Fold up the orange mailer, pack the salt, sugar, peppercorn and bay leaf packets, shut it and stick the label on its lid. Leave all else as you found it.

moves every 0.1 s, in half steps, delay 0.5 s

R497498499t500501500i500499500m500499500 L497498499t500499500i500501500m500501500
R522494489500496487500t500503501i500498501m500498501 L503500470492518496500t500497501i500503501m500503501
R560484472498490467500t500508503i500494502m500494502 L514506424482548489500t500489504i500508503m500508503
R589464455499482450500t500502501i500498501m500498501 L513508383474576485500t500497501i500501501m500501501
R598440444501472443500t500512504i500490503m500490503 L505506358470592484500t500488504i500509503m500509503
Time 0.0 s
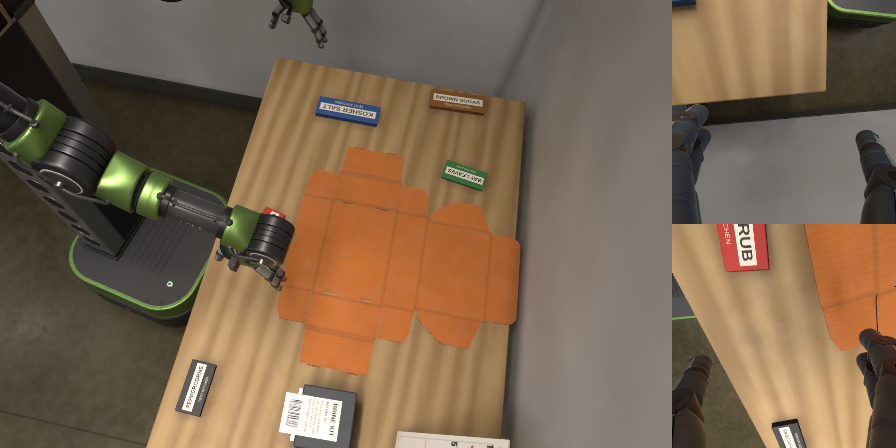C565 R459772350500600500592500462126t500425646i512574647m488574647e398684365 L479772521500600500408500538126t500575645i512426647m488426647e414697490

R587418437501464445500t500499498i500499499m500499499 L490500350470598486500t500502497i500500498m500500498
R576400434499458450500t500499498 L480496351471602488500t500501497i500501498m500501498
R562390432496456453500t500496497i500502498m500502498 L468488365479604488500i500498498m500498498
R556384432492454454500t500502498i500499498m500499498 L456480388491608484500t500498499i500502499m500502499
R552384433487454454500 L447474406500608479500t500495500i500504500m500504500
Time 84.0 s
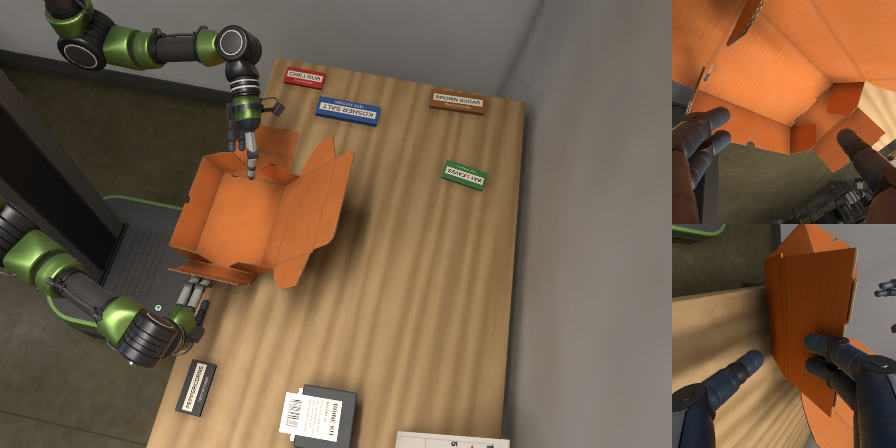C565 R437771335521557579507418557036t500473645i512526647m488526646e353720347 L454752408484586451545463419097t500558646i512444647m488444647e370721462

L497544513453458567500
hold
hold
L498502500498498502500
hold
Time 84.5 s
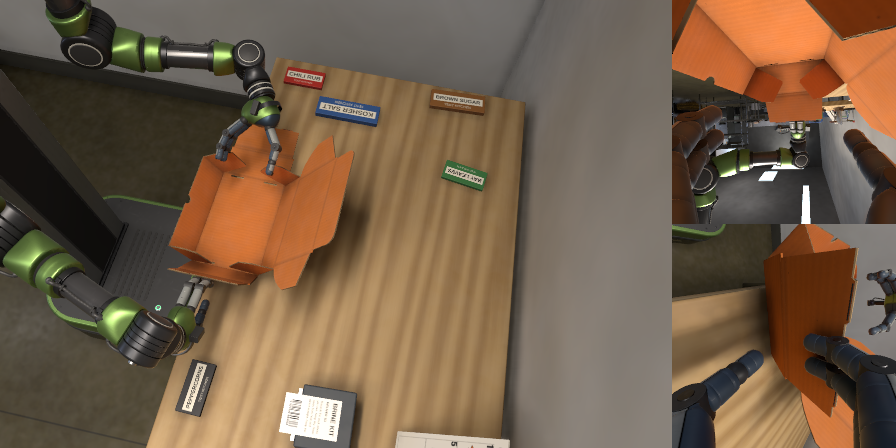C565 R436771335521557579507418557036t500473645i512526647m488526646e353720347 L454760411471535411593489466110t500564646i512437647m488437647e370721463

L500500500500500500500
hold
L498498500
hold
R494498501
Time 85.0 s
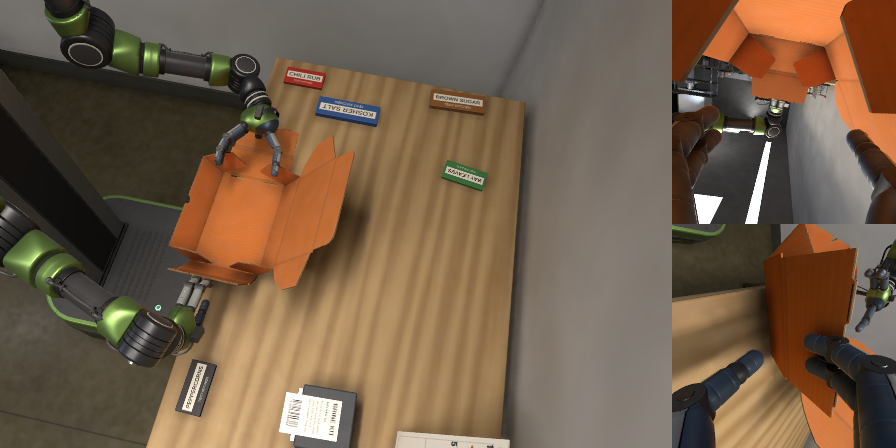C565 R436771335521557579507418557036t500473645i512526647m488526646e353720347 L454764412479514403598507480114t500566646i512435647m488436647e370721463

hold
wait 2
R498498500
hold
hold
Lt500501499i500498499m500498499
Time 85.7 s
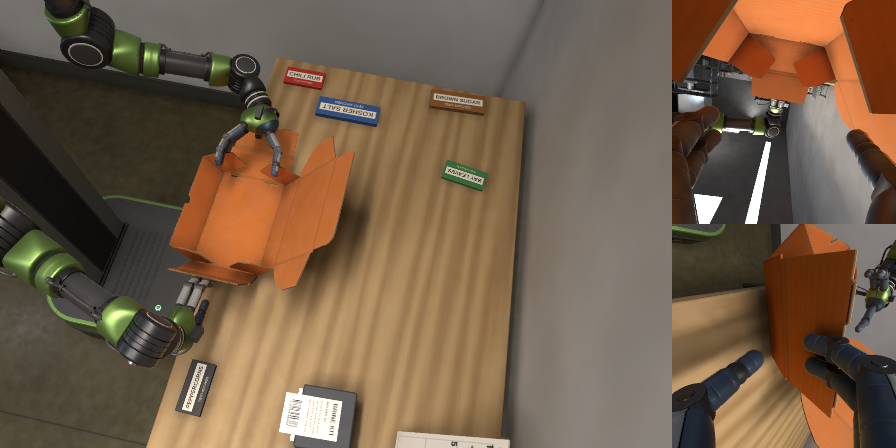C565 R436771335521557579507418557036t500473645i512526647m488526646e353720348 L454764412479514403598507480114t500566646i512435647m488436647e370721463

Lt500510497i500489497m500489497
Lt500524491i500476491m500475491
Lt500531485i500469485m500468484
Lt500527484i500472484m500472484
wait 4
L497522505500502500500t500499501i500501501m500501501
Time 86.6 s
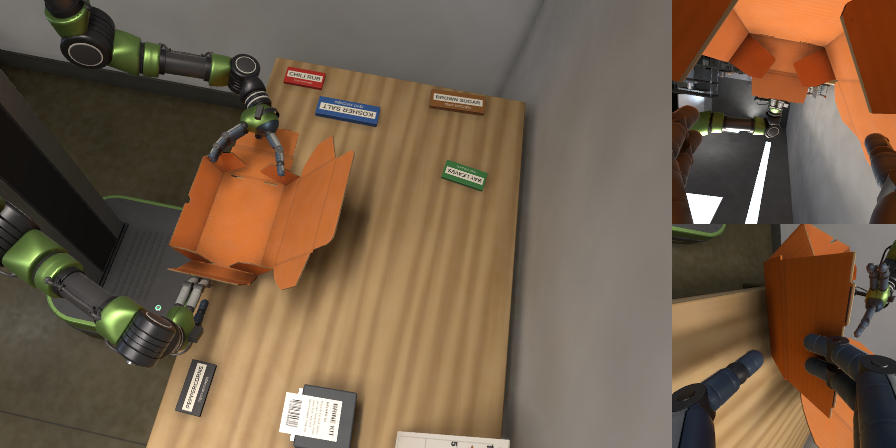C565 R436770335521557579507418557036t500473645i512526647m488526646e353720348 L454764412479514403598507480126t500587638i512415640m488415640e370721463

L494542509t500494505i500505504m500505504
L494552511500504500500t500498501i500502501m500501501
L494546509t500492506i500506505m500506505
L497530505t500499500i500502501m500502501
L499516504t500495503i500505503m500504502
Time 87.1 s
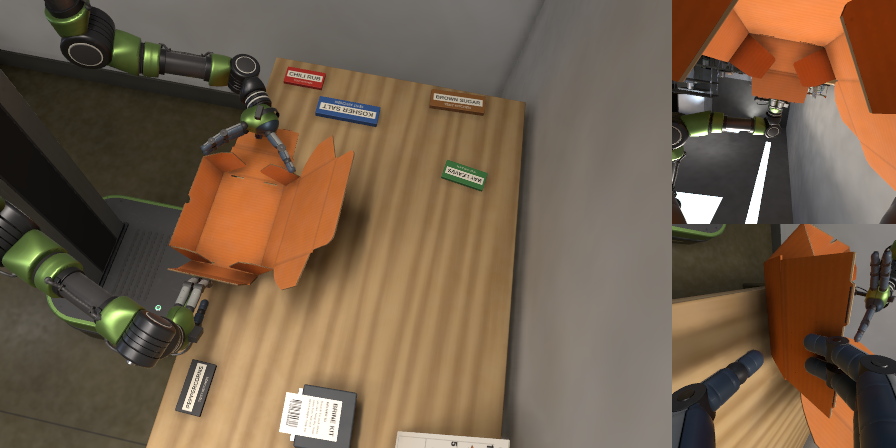C565 R436770335521557579507418557036t500473645i512526647m488526646e353720348 L454764412479514403598507480126t500602627i512398629m488398629e370721463

Li500503501
L499504504t500495503i500501500m500503501
Lt500495503i500497498m500504502
L499504504500498502500t500495504m500504502
Lt500496504m500505503
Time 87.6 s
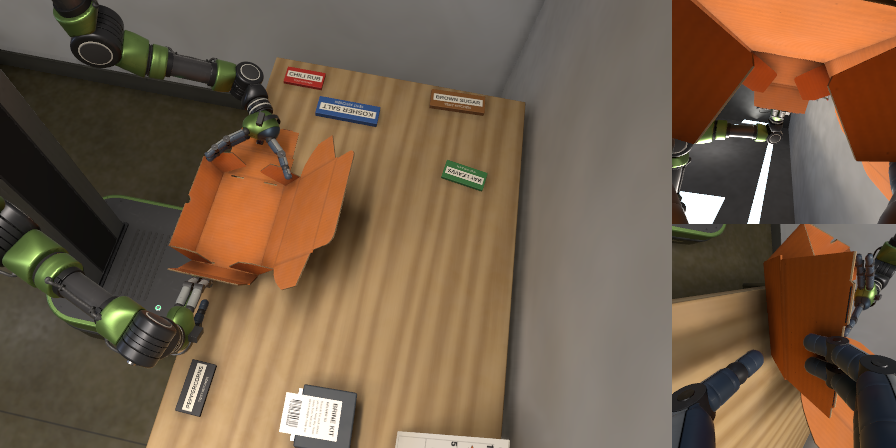C565 R436770335521557579507418557036t500473645i512526647m488526646e353720348 L454772413477514404597507478126t500596632i512403633m488403633e375720464

L497504505t500497503m500504503
Lt500495504m500505504
L499504504t500493505m500505504
Lm500505504
L499504504499500504500t500493504m500506504
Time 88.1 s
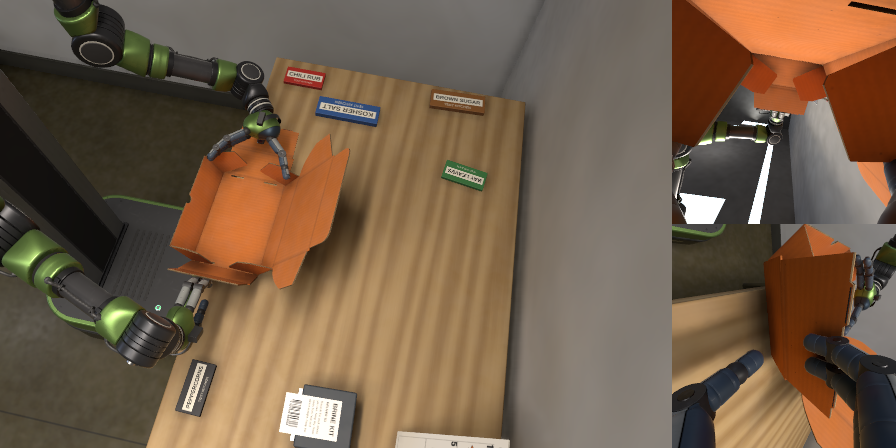C565 R436770335521557579507418557036t500473645i512526647m488526646e353720348 L454773414477515404597506478126t500590635i512402632m488408635e375720464

Lm500506504
Lt500494503m500507504
L498504502m500506503
L498504502501500504500t500493503i500504503m500505502
Lt500481506i500512508m500514505
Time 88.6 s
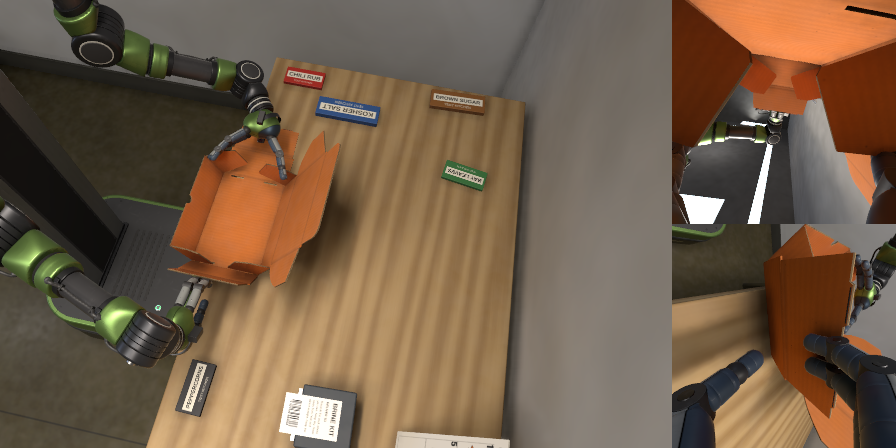C565 R436770335521557579506418557036t500473645i512526647m488526646e353720348 L454773415478515404598506479126t500583641i512402631m488415640e375720464

L498504502t500468507i500521512m500523507
Lt500462505i500528512m500530507
L498504502t500468500i500527510m500527504
L496504501498500502500t500478497i500522507m500520501
Lt500488495i500521507m500515497
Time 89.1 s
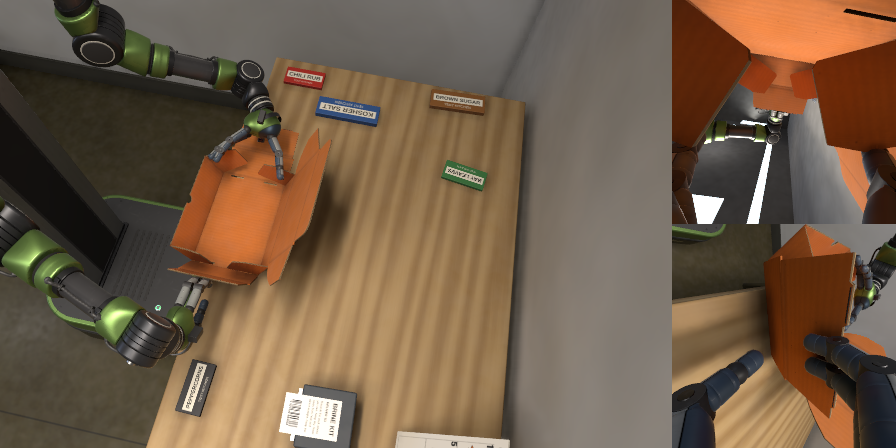C565 R436770335521557579506418557036t500473645i512526647m488526646e353720348 L455773415478515404597507479126t500575645i512403632m488423645e376720464

L496502501500500502500t500502498i500524503m500503498
L498502500t500510500i500516501m500495498
L498502500t500516501i500506499m500488499
Lt500508499i500506498m500498498
L498504500500502502500t500512497i500499497m500495497
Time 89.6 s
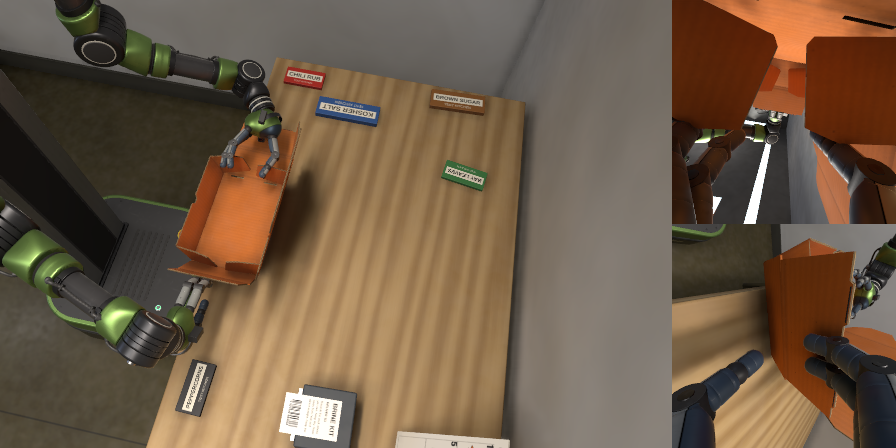C565 R436770335521557579507418557036t500473645i512526647m488526646e353720348 L455774415478514404597509479066t500531649i512437647m488458652e376720464

Lt500510497i500498497
Lt500520497i500487498m500487498
L498504498t500511498i500494499m500497499
Lt500513498i500490499m500494500
L498506498t500505499i500497499m500501500
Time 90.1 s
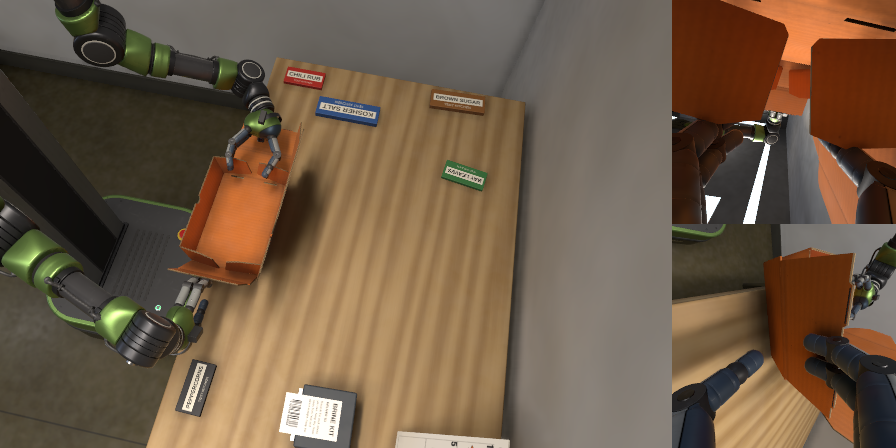C565 R436770335521557579506418557036t500473645i512526647m488526646e353720348 L455774416478515404597509479067t500540648i512455649m488456649e376720464

L498506498499502504500m500499500
Lt500495501i500504501m500503500
L496508499t500484501i500511501m500509500
Lt500471500i500522501m500520500
L496508499499502504500t500462494i500531498m500528497
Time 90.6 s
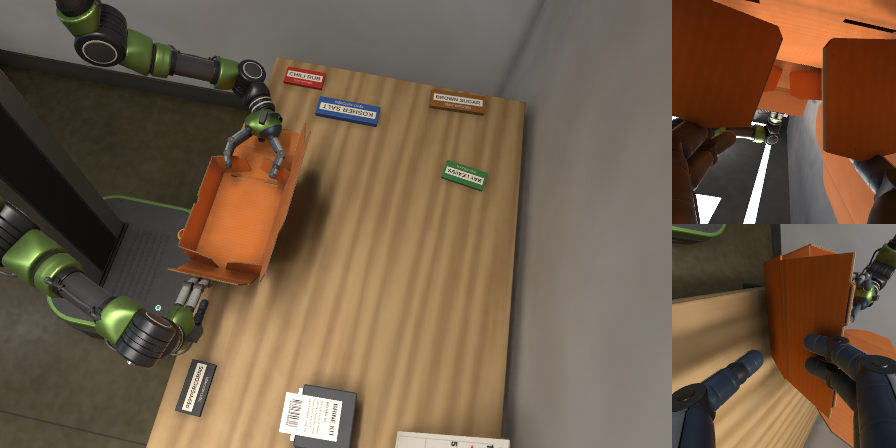C565 R436770335521557579506418557036t500473645i512526647m488526646e353720348 L455774416477515404597509478093t500557644i512446646m488448647e377720464

Lt500467492i500529496m500527496
L498504500499502504500t500485496i500515497m500513497
L498502500t500501501i500502500m500501500
L498502500500502502500t500511504i500494502m500492502
L498502500500502502500t500512504
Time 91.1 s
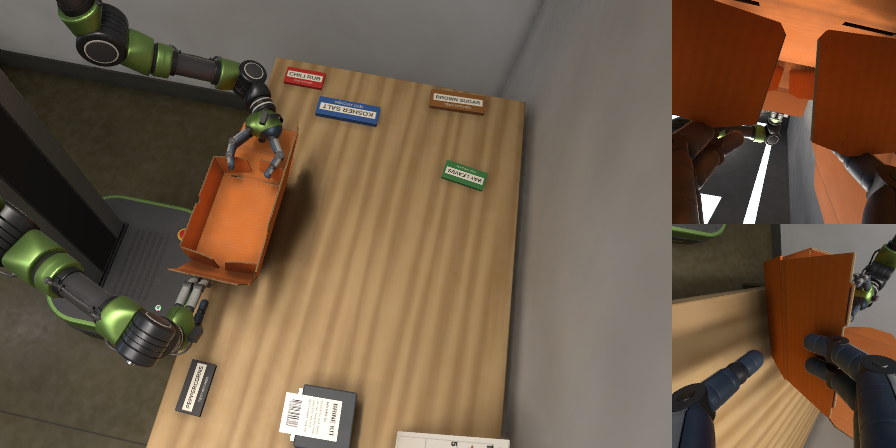C565 R436770335521557579507418557036t500473645i512526647m488526646e353720348 L455775416476515404597510478062t500538645i512458647m488460647e378720464

L498504500t500519504i500487502m500486502
L498506500501500504500t500511503i500494501m500495501
Lt500514502i500492501m500494501
L498510498t500507501i500498500m500501500
L498510498501500506500t500507501
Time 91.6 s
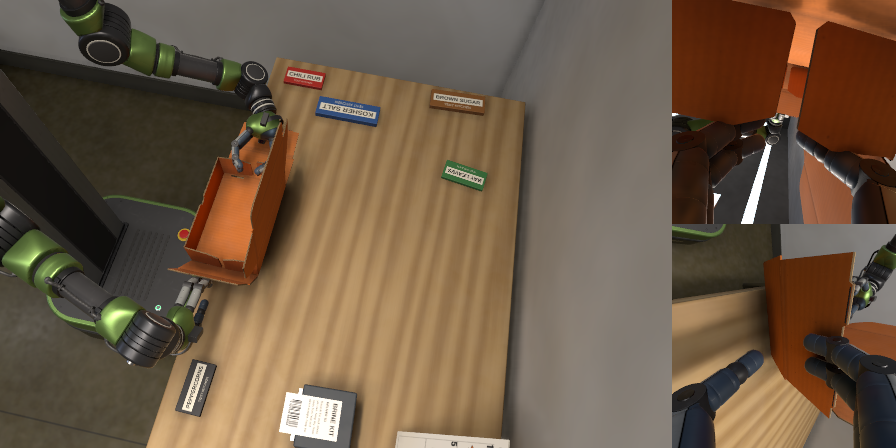C565 R436770335521557579506418557036t500473645i512526647m488526646e353720348 L455775415475514404596512476029t500521642i512474645m488475645e379720465

L498512498t500500501i500503500m500504500
Lt500489498i500509499m500508499
L498514498500502508500t500476493i500518496m500517496
L498514498t500468486i500527492m500526492
L496512499500500508500t500474489i500524493m500523493
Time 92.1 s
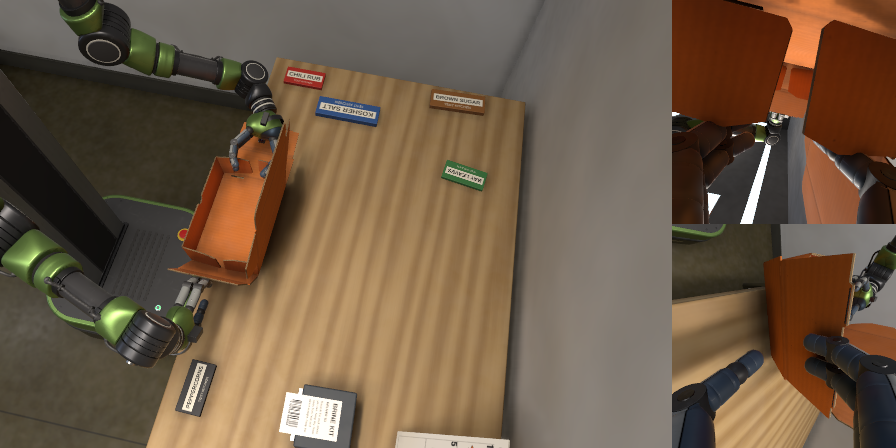C565 R436770335521557579506418557036t500473645i512526647m488526646e353720348 L455775416475514404596513476051t500534645i512465647m488466646e379720465

L494512499t500488496i500515497m500514497
L492512500500498508500t500504505i500502502m500500502
Lt500513508i500493504m500492504
Lt500515507i500490504m500490504
R500500500 Lt500514505i500489503m500490503
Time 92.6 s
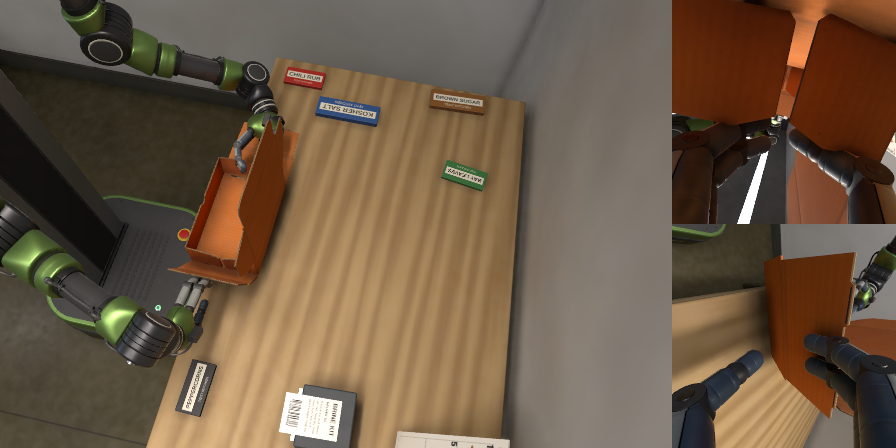C565 R436770335521557579507418557036t500473645i512526647m488526646e353720348 L455776415474514404596515476004t500507637i512485642m488487642e380719465

Lt500513504i500489503m500492502
Lt500511503i500490502
Lt500511503m500496501
Lt500510503i500495501m500497501
Lt500510503i500496501m500497501
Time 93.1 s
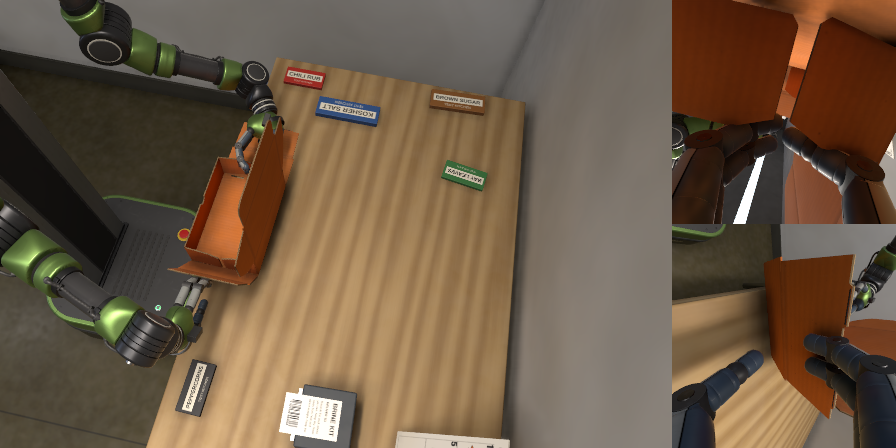C565 R436770335521557579506418557036t500473645i512526647m488526646e353720348 L455776416475514404596517477004t500509640i512489643m488486644e380719465

hold
Lt500509503i500497501
R505494515 Lt500509502m500499500
R511486543 L500514498t500510502i500497500m500498500
R518478576498500498500i500501500m500501500 L502514498t500511502i500495500m500496500
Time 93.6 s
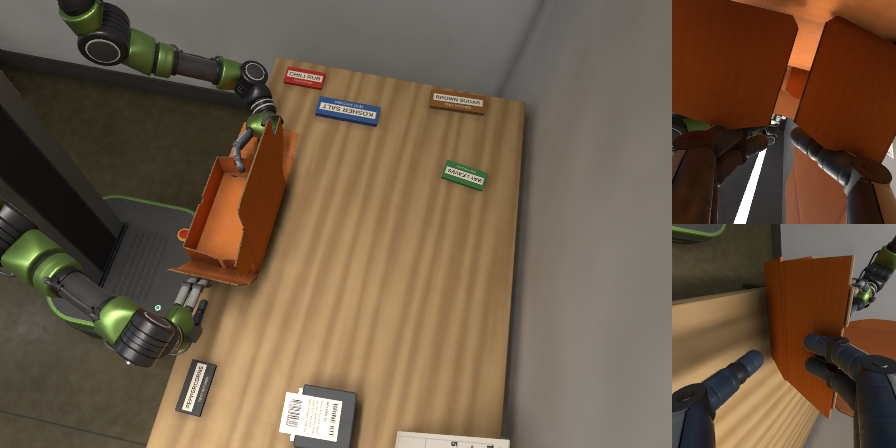C565 R436770335521557579506418557036t500473645i512526647m488526646e353720348 L455776416475515404596516478018t500515642i512480645m488479646e379720465

R525474603491502496500 L504514497t500512502
R529478619479502496500t500498500i500502500m500503501 Lt500512502i500495501
R528488625461504498500i500503500 L497514495t500511502i500496501
R525496611445506499500t500497500i500504500m500504501 Lt500511502
R518502588434510499500i500504500 Lt500511501
R513506563432512496500t500496500i500509501m500506500
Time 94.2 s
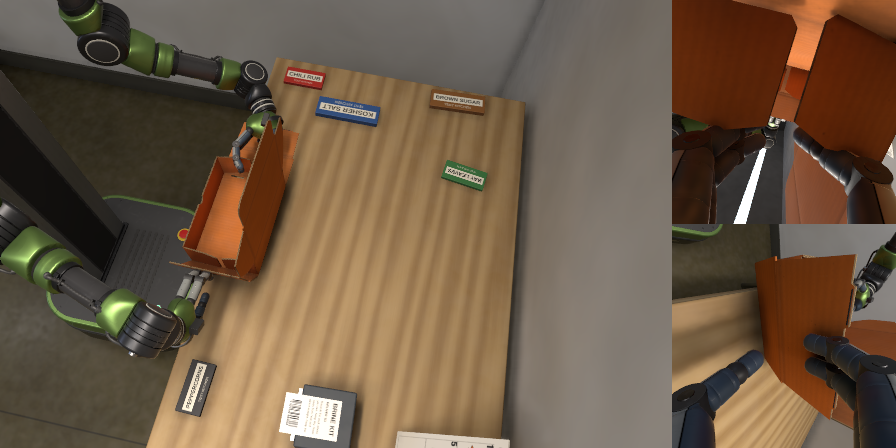C565 R437768340522558579506419558036t500473645i512526647m488525646e352720349 L455776416475515404596516478024t500518644i512477646m488476646e379720465

R508510539434512495500i500510501 Lt500507500
R504508522438512495500t500495500i500513501m500505500
R502508512442514496500i500512501 Li500501500
R502510508449514498500t500495500i500513500m500505500 Lt500498500i500503499m500502500
R501514506456512503500i500511500 Lt500492498i500507498m500505499
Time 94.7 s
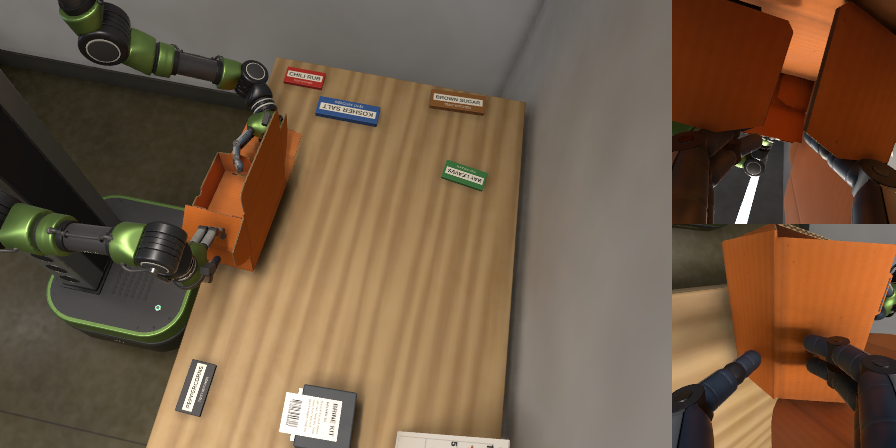C565 R441766361524577559508437578039t500470645i512525646m488528647e345721354 L456776416476515404596515478038t500528646i512472647m488473646e379719465

R501518506464510505500t500495500i500512500m500505500 Lt500487497i500510498m500509498
R501522504473508508500t500496500m500504500 Li500509498
R501532504484504511500 Lt500497500i500504500m500502500
R502544502495502515500i500503501 Lt500502501i500499500m500498501
R502552502504500520500i500496501m500500499 Lt500505502i500496501m500496501
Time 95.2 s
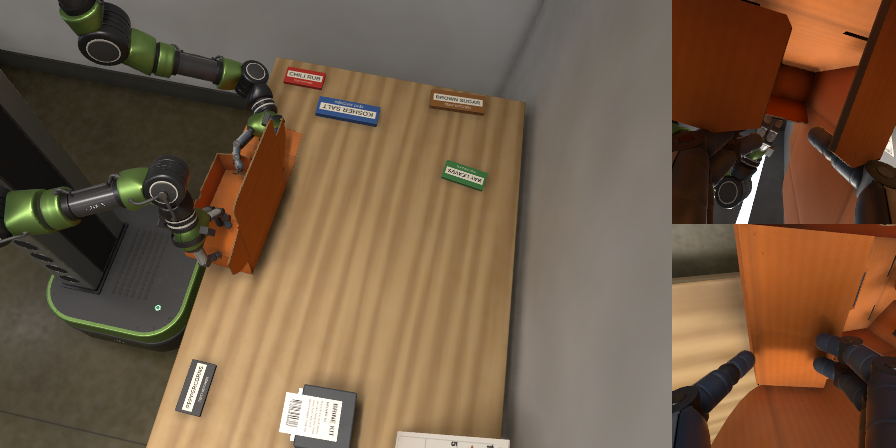C565 R442768366530593519514476596054t500465645i512537646m488534647e344721355 L456776416476515404596515478040t500530645i512472647m488474646e379719465

R504552497513498522500m500499500 Lt500505502i500496501m500496501
R503548495513498522500t500503500i500495500m500497500 Lt500505501m500496501
R503542493510498520500i500495500 Lt500505501i500497501
R501536494506500517500t500505500i500499500m500495500
R499530494501500516500t500505500i500496500 Lm500498500
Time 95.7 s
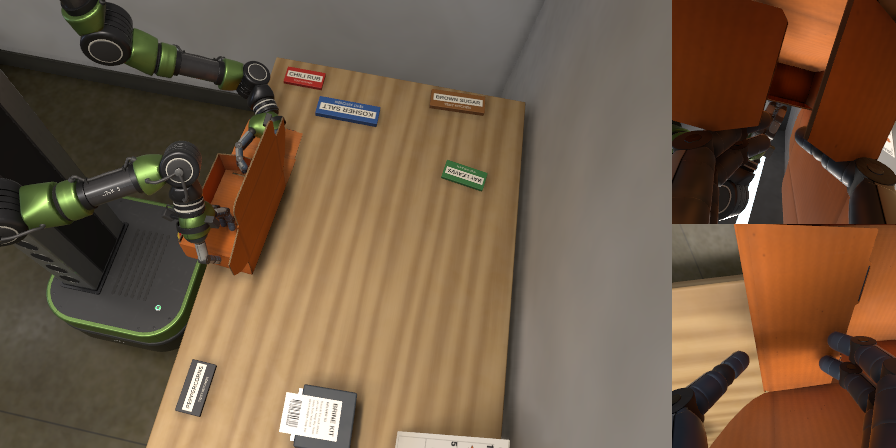C565 R442773366525597501520494598066t500460645i512547646m488539647e350720357 L456776415475515404596515477021t500519643i512480645m488480645e380719465

R498526492497500513500 Lt500504501
R498524492496500511500t500505500i500494500m500495500 Li500499500
R500522492496500509500t500505500i500495500m500494500
R500518492496500509500t500505499i500495499
R498516492493500507500t500505499i500495499m500494499 Li500499500
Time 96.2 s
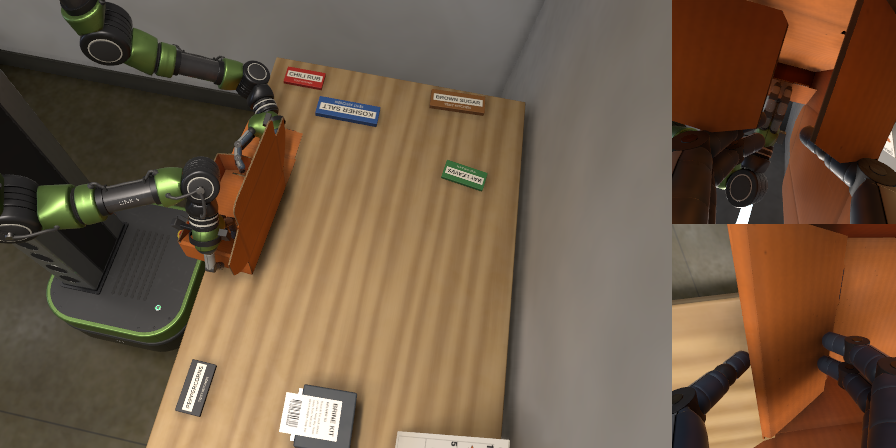C565 R442783366511599509520489597060t500462645i512541647m488537647e356720358 L456776415475515404596515477030t500523645i512476646m488476646e380719465

R498512492t500504499i500495499m500494499
R499510494495500503500t500504499i500496500
R498506492t500503500i500497500m500495500
R498504492t500503500i500497500m500495500
R498502490
